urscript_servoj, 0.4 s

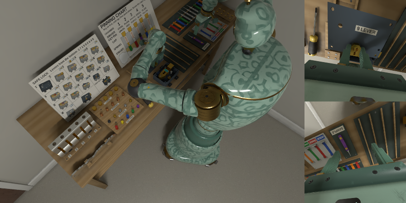R joints 119 69 -118 126 -116 97 -144, 370 -305 1048, 0 0 -100, 17 99 0, 83. L joints 77 20 -78 97 114 -121 -64, 449 51 991, 1 0 -100, 0 -100 0, 24. Torso joints 377. Base. Camera 28 653 1950, 25 -37 -89, -78 -63 4
servoj([2.0754, 1.1965, -2.0511, 2.2047, -2.0208, 1.6948, -2.5167]) # right
rq_move(63) # right
servoj([1.3455, 0.3418, -1.3583, 1.6928, 1.9963, -2.1040, -1.1185]) # left
rq_move(200) # left
set_torso([0.377])
set_base([0.000, 0.000, 0.0000])

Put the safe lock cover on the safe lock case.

servoj([2.0750, 1.1963, -2.0513, 2.2053, -2.0217, 1.6943, -2.5158]) # right
servoj([1.3087, 0.2824, -1.4491, 1.8946, 1.9606, -2.0845, -0.8702]) # left
rq_move(254) # left
set_base([0.000, 0.000, 0.0001])
